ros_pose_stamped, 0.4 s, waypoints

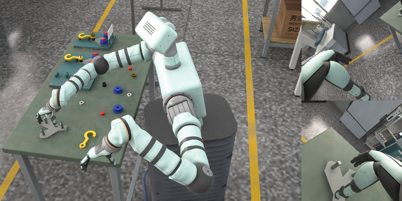R 661 -40 864, 0 0 -100, 90 -44 0, 74, tips 12 -4 105, 18 83 105, 3 83 106. L 392 427 1088, 0 0 -100, -100 0 0, 81, tips 13 10 103, 18 -89 104, 3 -89 105. Base. Camera 289 1173 2022, -8 -75 -66, -99 12 -2
right_pose: {position: {x: 0.6608, y: -0.0400, z: 0.8645}, orientation: {x: 0.850, y: 0.527, z: 0.002, w: 0.000}}
right_gripper: {position: 0.0741}
right_thumb: {thumb_x: 0.0122, thumb_y: -0.0038, thumb_z: 0.1047}
right_index: {index_x: 0.0178, index_y: 0.0831, index_z: 0.1053}
right_middle: {middle_x: 0.0030, middle_y: 0.0827, middle_z: 0.1058}
left_pose: {position: {x: 0.3921, y: 0.4273, z: 1.0879}, orientation: {x: 0.707, y: -0.708, z: -0.001, w: 0.001}}
left_gripper: {position: 0.0806}
left_thumb: {thumb_x: 0.0127, thumb_y: 0.0103, thumb_z: 0.1033}
left_index: {index_x: 0.0178, index_y: -0.0890, index_z: 0.1043}
left_middle: {middle_x: 0.0035, middle_y: -0.0895, middle_z: 0.1053}
base: {forward: 0.0000, left: 0.0000, turn_left: 0.000}

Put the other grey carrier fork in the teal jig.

right_pose: {position: {x: 0.6614, y: -0.0407, z: 0.8095}, orientation: {x: 0.850, y: 0.528, z: 0.000, w: 0.001}}
right_thumb: {thumb_x: 0.0123, thumb_y: -0.0030, thumb_z: 0.1047}
right_index: {index_x: 0.0177, index_y: 0.0831, index_z: 0.1054}
right_middle: {middle_x: 0.0030, middle_y: 0.0829, middle_z: 0.1058}
left_pose: {position: {x: 0.3918, y: 0.4279, z: 1.0877}, orientation: {x: 0.707, y: -0.708, z: -0.001, w: 0.000}}
base: {forward: -0.0001, left: 0.0001, turn_left: 0.000}
